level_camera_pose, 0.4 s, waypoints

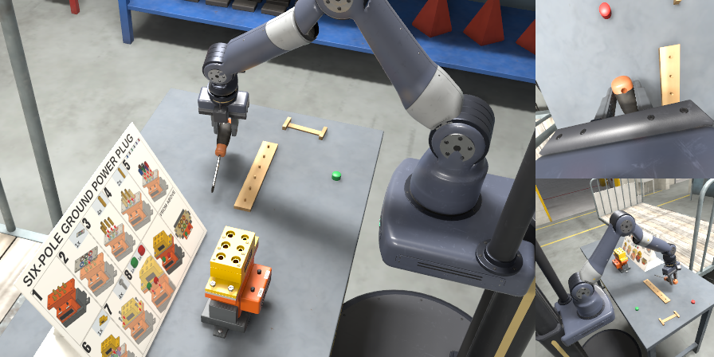R -59 998 1259, 3 97 22, 99 0 -14, 32. Base. Camera 1893, 3 68 74, 100 -4 0
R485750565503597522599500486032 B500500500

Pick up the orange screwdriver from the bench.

R487727564498558581600500502020
